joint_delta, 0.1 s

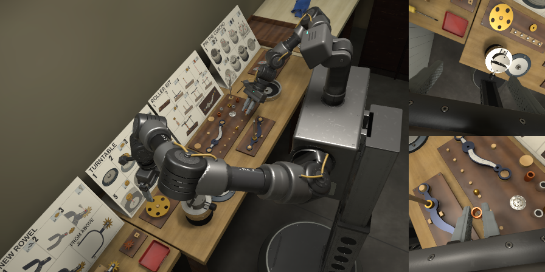R joints 75 73 -117 108 -16 4 -122, 447 -362 947, 34 55 -77, 85 -53 0, 18. L joints 128 33 -128 95 -72 30 147, 549 315 1230, 0 0 -100, 0 -100 0, 110. Torso joints 879. Base. Camera 34 868 2261, 32 -58 -75, -93 -36 -12

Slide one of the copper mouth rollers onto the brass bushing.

R548537519605424470508482 B500500500
